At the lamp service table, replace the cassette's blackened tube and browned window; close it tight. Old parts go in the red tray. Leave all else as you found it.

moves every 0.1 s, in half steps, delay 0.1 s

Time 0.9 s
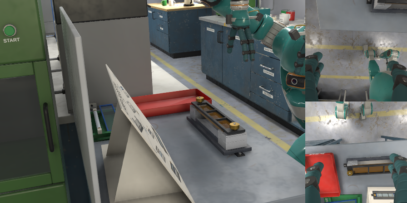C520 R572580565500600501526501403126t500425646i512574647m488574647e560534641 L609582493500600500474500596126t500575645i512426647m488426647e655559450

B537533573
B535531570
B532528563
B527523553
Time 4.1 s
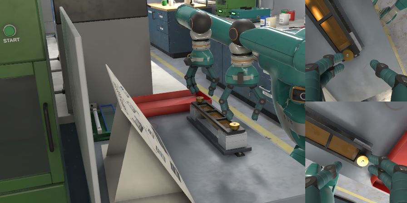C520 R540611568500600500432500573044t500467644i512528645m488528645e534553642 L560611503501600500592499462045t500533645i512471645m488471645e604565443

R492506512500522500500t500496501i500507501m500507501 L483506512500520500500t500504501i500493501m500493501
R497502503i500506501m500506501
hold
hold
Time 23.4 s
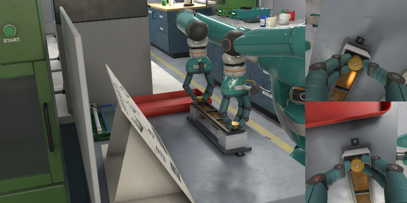C520 R538617571501600501596499527019t500482645i512517646m488519646e535557645 L556618504500600500424500435019t500518645i512483646m488483646e605550448

R501500497500380500500 L502502499500380500500
R502500499500380500500 L503500501500382500500e508472509
R502500499500386500500t500510496i500494498m500491497 L503500501500390500500
R502500499498428501500 L501500502500430500500
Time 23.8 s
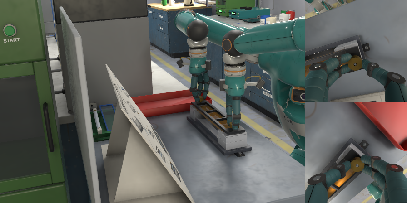C520 R538617570501600501540499591019t500482645i512517646m488519646e535558645 L557618504500600500501500400019t500518645i512483646m488483646e606545450

R500502500500472500500 L501500502500474500500m500506498
Lm500505498
Lt500490496m500506498
R501500502t500508497i500495499m500493498 Lt500492497i500505498m500505498
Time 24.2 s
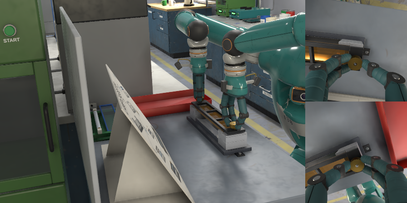C520 R539617570500600501509499600019t500482645i512517645m488519646e535558644 L557618504501600500532500405019t500518645i512483646m488483645e607543451

R501500502498502501500t500503499i500498499m500497499 L500502500t500497499i500502499m500502499
R501502502498506501500t500499500i500501500m500501500 L500500500500506500500t500501500i500499500m500499500
R500500500500522500500t500498500i500502500m500502500 L499498498500524500500t500502500i500498500m500498500
R500498500500546500500t500498500i500503500m500503500 L499498498500544500500t500503500i500497500m500497500
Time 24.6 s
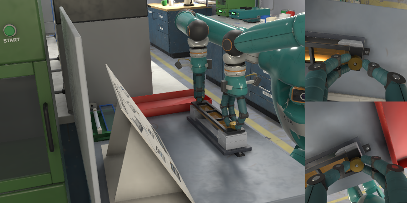C520 R539617570500600500513500599022t500480645i512518645m488519646e535558645 L557618504501600500528500404021t500520645i512482646m488482645e607543451

R498496501500576500500e504492500 L499498498500574500500i500498500m500498500
R498496501500602500500m500501500 L500496500500600500500t500501500
R498498501500614500500t500499500 L498498501500612500500
R501500502502618499500t500499500i500501501 L497500499500614500500i500499500e495518493
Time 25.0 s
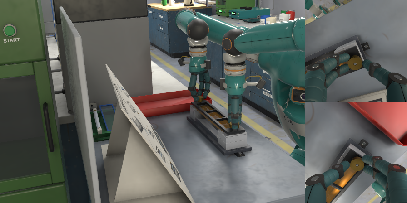C520 R538616570500600500567500574025t500478645i512520645m488522646e536557645 L557617504500600500470500405025t500522645i512479646m488480646e606547450

R499500503500618500500i500502501 L498500501500614500500t500501500m500499500
R500500500500616500500t500499500m500501500 L498500501500614500500
R500500500500616500500t500499500 L501500502500616500500
R500500500500618500500 L501500502500616500500
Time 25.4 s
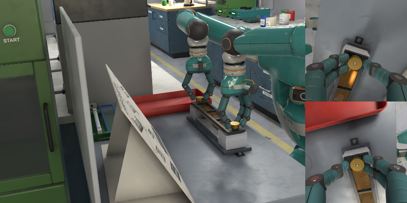C520 R538616571500600501600500498027t500477645i512521646m488522646e536557645 L556617504500600500409500459027t500523645i512478646m488479646e605551448

R501500502500618500500i500501500 L500500500500614500500m500499501
R501500502500616500500 L500500500500614500500e497514497
R501500502499616498500 L500500500500614500500t500501501
R501500502499618498500 L501500502500614500500i500499500
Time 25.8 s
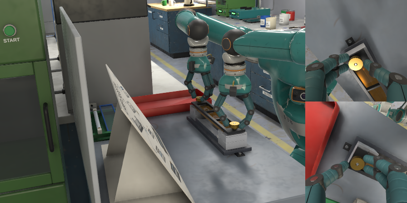C520 R538616571500600501564501423029t500477645i512522646m488522646e536557645 L556617504500600501409500541028t500523645i512478646m488478646e604556447

R500500500500618500500 L501500502500616500500
R502500499500618500500 L501500502500616500500
R502500499500616500500 L500500500500614500500
R502500499500616500500 L502500499500614500500e497512499
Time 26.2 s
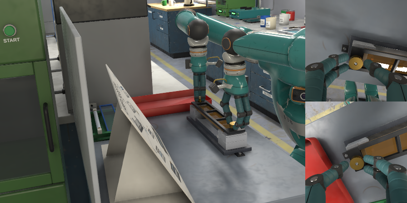C520 R539616571500600500482500402029t500477645i512522646m488522646e536557646 L556617505500600501470500596029t500524646i512478646m488478647e603560446

R500500500500618500500e502496499 L502500499500614500500
R500500500500618500500 L502500499498614501500
R501500497500616500500 L500500500500614500500
R502502499500616500500 L500502500500616500500
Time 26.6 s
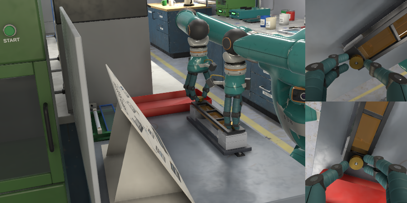C520 R539616571500600501414500449029t500477645i512522646m488522646e536557646 L557617504500600500551500586029t500524646i512477646m488478647e602563446

R500500500500618500500 L502502499500616500500
R500500500500618500500 L502500499500614500500
R499500498500618500500 L499500498500614500500e498506501
R499502498500616500500 L499502498500614500500
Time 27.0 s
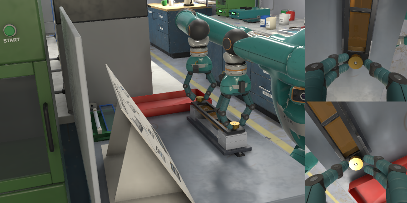C520 R539617571500600501405500532029t500477645i512522646m488522646e535557645 L557617504500600501598500519029t500524646i512477646m488478647e601568445

R499504498500616500500 L499502498500614500500
R499504498500610500500 L500506500500608500500
R500502500500570500500 L499504498500568500500
R500500500500526500500 L500500500500526500500
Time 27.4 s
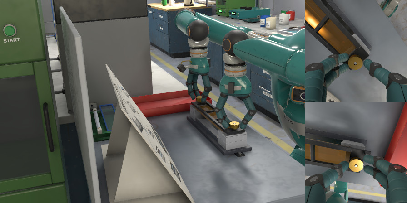C520 R539617570500600501457499590029t500477645i512522646m488522646e535557645 L557618504500600501583500444029t500524646i512477646m488478647e601570445

R500500500
hold
Rt500504500i500496500m500497500 Lt500495500i500503500m500504500
R500500500498498501500m500496500 L501502502498498501500t500494500i500504500m500505500
R501500497t500505500i500496500 L503502503t500494500m500505500
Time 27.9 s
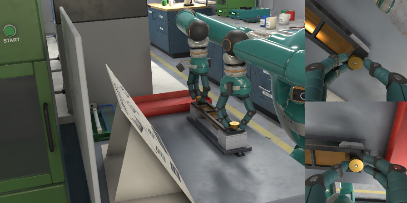C520 R539617570500600501461499592028t500477645i512522646m488522646e535557645 L557618504500600501580500440028t500523646i512478646m488478647e601571445

R501500497498498501500t500499500i500496500m500496500 L503500501498498501500i500504500m500504500
R500500500500490500500t500503499i500499500m500499500 L500500500500488500500t500496498i500501499m500502499
R500500500500448500500t500507497i500495498m500495498 L500500500500448500500t500491496i500506498m500507497
R500500500500406500500t500512496i500493497m500493497 L501500502500408500500t500489496i500507498m500508497
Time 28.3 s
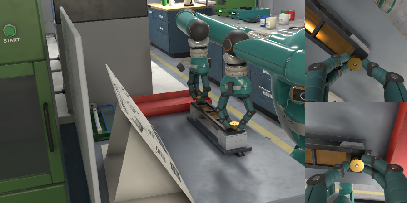C520 R539617570500600500458500591022t500479645i512518647m488519646e535557645 L557618504500600500582500443021t500519646i512481646m488481647e601570445

R501500502500384500500t500507498i500496499m500496499 L501500502500386500500t500489496m500508497
R501500502500380500500t500507498i500496499m500495499 L499498503501382502500
R501500502501378502500t500509497i500495498m500494498 L498498501501382502500i500507498m500509497e503482501
R499500503499378503500t500511496i500493498m500492498 L498500501500382500500t500489496
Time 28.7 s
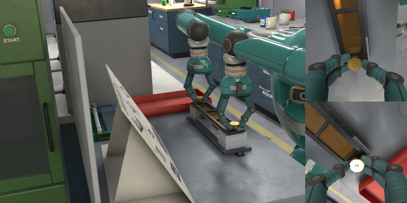C520 R539617570500600500407500536020t500481645i512517646m488519646e535558645 L557618505500600500599500515018t500517645i512482646m488482646e601569445

R499500503500378500500t500510497i500494498m500493498 L498500501500380500500
R496500502500380500500t500512496i500493498m500492498 L498498501501380502500t500487495i500508497m500510497
R496500502501380502500t500513495i500491497m500491497 L497500499501380502500t500489496i500507498m500508498e503480503
R496500502499380503500t500515494i500491497m500490497 L499500498500382500500m500509497
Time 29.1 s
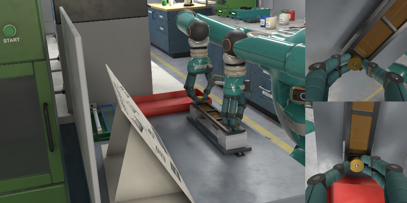C520 R539617571500600500414500450019t500481645i512517646m488518646e535558645 L557618505500600500552500585018t500517645i512482646m488483646e601566446

R496500502501378502500t500516494i500490497 L499500498500382500500t500487495i500508497m500510497
R496500500501378502500 L499500498500380500500t500485494i500510497m500511496
R496500500501378502500t500515494m500490496 L499500498500380500500t500484494e505478502
R495500498500380500500e503492501 L499500498498382501500
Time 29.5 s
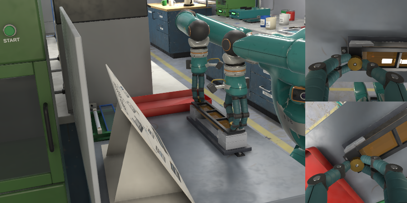C520 R539617571500600500485500401018t500482645i512517646m488518646e535558646 L557618505500600500468500595018t500518645i512482646m488483646e602562446

R495500498500380500500 L501500497498382501500
R497500497499380503500 L501500497501382502500
R497500497499378503500 L501500497501382502500t500486494i500508497m500510497
R497500497501378502500 L501500497500382500500
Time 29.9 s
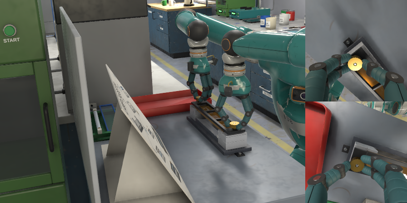C520 R539617571500600500567500426018t500482645i512517646m488518646e536558646 L556618505500600500407500537018t500518645i512483646m488483646e603557447

R498500496501380502500 L502500499500380500500t500487495m500509497
R498500496500380500500 L504500498500380500500e507474506
R498500496498378501500 L504500498501382502500
R500500496498378501500 L504500498501382502500i500507498
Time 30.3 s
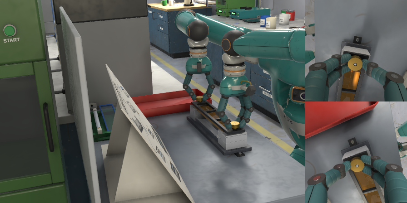C520 R538617571500600500600500505018t500482645i512517646m488518646e535558645 L556618504500600499412500452018t500518645i512483646m488483646e604553448

R501500497499378503500 L503500501500382500500
R501500497501378502500 L503500501500382500500
R501500497501380502500 L503500501501382502500e507472510
R501500497500388500500t500509497i500493497m500492498 L503500501501390502500
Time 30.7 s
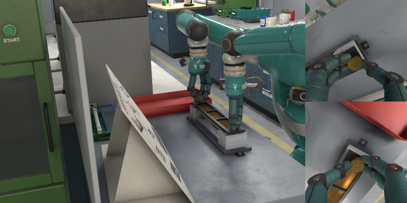C520 R538617570500600500559500581018t500482645i512517646m488518646e535559645 L556618504500600499480499402018t500518645i512483646m488483646e605549449

R502502499498428501500t500510497i500492497 L503500501500430500500t500489496i500506498m500507498
R500502500498472501500 L501500502500472500500t500491497i500505499m500506498
Rt500511496i500491497m500491497 Lt500489496i500506498m500507497
Rt500513495i500490497m500490497 Lt500488495m500508497
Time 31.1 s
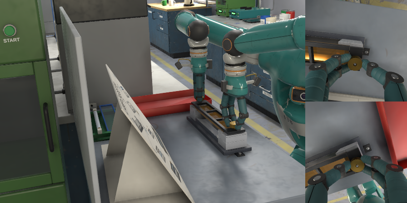C520 R539617570500600500508500600019t500482645i512517646m488518646e535559645 L557618504500600499533499406018t500518646i512483646m488483646e606545450

Rt500510496i500492497m500492497 Lt500490496i500505498m500507498
Rt500503499i500497499m500497499 Lt500497499i500502500m500502500
R500500500500506500500t500499500i500501500m500501500 L500500500500508500500t500501500i500499500m500499500
R500500500500524500500t500498500i500502500m500502500 L500500500500524500500t500502500i500498500m500498500
R498498501500546500500t500497500i500504500m500503500 L499498498500546500500t500503500i500496500m500496500
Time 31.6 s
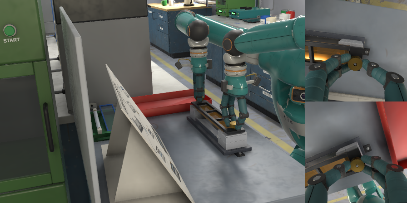C520 R539617570500600500510500600020t500481645i512518646m488519646e535559645 L557618504500600499531499405020t500519646i512482646m488482647e606545450

R498498501500576500500i500503500e503492501 L499496498499576498500t500503500i500496500m500496500
R500496500499602498500t500498500i500502500m500502500 L498496501499602498500t500503500
R501498502499614498500t500498500m500501500 L498500501501612497500i500499500
R499500503501618497500t500498500i500501500 L498500501499614498500
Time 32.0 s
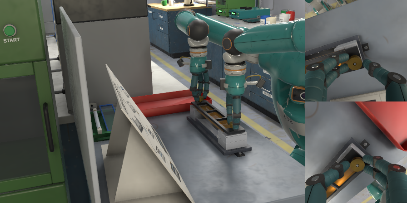C520 R538616570500600499558501581026t500479645i512521646m488522646e535558645 L557617504500600499480499402027t500522646i512478646m488478647e605548449

R498500501501618497500 L498500501500616500500e496518495
R500500500500616500500 L500500500500616500500
R501500502500616500500 L500500500500616500500
R501500502500618500500 L500500500499616498500
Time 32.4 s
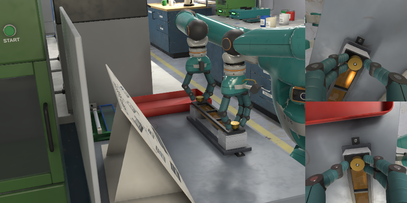C520 R538617570500600500600500509028t500477645i512522646m488522646e535558645 L556617504500600500413500450029t500523646i512478646m488478647e604553448

R501500502499618498500 L499500503499614498500
R501500502499616498500 L501500502499614498500e497514497
R500500500499616498500 L500500500500616500500
R500500500499618498500 L500500500500616500500
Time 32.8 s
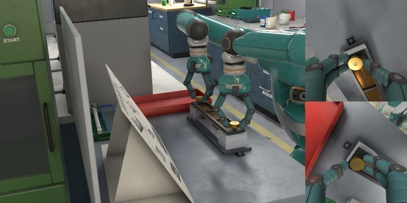C520 R539617571500600500572500430029t500477645i512522646m488522646e536558646 L556617504500600499405501532029t500523646i512478646m488478647e603557447

R500500500499618498500 L500502500499614498500
R501500502500618500500 L503500501499616498500
R503500501502616499500e501492497 L501500502500616500500e497512497
R502500499499616498500 L503500501500616500500
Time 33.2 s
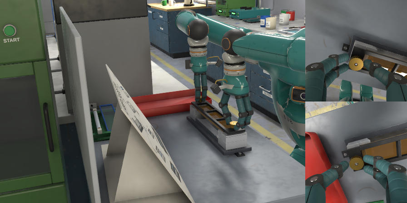C520 R539617571500600500494499400029t500477645i512522646m488522646e536558646 L556617504500600499461501592029t500523646i512478646m488478647e602562446

R501498497499618498500 L502500499499614498500
R502502499499618498500 L500500500499614498500
R499500498500616500500 L500500500499616498500
R500500500500616500500 L502500499500616500500e499510498
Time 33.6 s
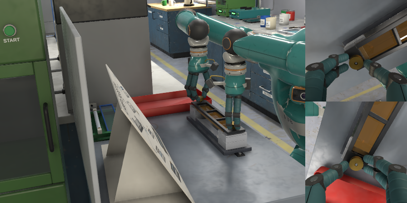C520 R539617571500600500420500440029t500477645i512522646m488522646e536557646 L557617505500600499543500590029t500523646i512478646m488478647e602565446

R500500500499618498500 L501500497499616498500
R502500499499618498500 L501500497499616498500
R499500498499618498500 L500502500501616497500
R499502498499616498500 L499502498500614500500
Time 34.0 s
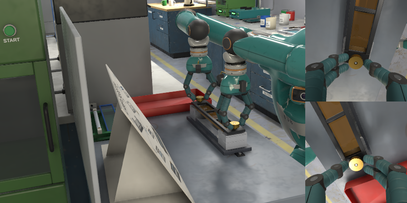C520 R539617571500600500402500521029t500477645i512522646m488522646e536558646 L557617504500600499596500526029t500523646i512478646m488478647e601568445

R499504498500616500500 L499504498500614500500
R499504498500610500500 L500504500499608498500e498506501
R500502500500570500500 L500502500499568498500
R500500500500526500500 L500500500500526500500
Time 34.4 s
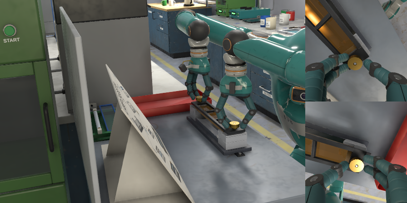C520 R539617570500600500450500587029t500477645i512522646m488522646e535558645 L557618504500600500585500447029t500523646i512478646m488478647e601571445

R500500500
hold
Rt500504500i500497500m500497500 Lt500495500i500504500m500504500
Rt500505500i500496500m500496500 L500500500500498500500t500494500m500505500
